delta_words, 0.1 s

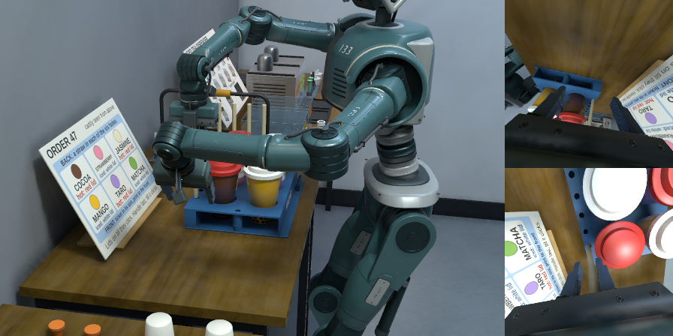R -132 592 1553, 0 100 -1, 98 -1 -19, 26. L -127 624 1363, 12 82 56, -98 1 19, 83. Base. Camera 769, 1 38 93, 100 -1 0

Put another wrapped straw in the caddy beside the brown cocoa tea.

R right 1 up 2 away 1 tipaway 0 L right 1 up 1 tipaway 0 B500500500
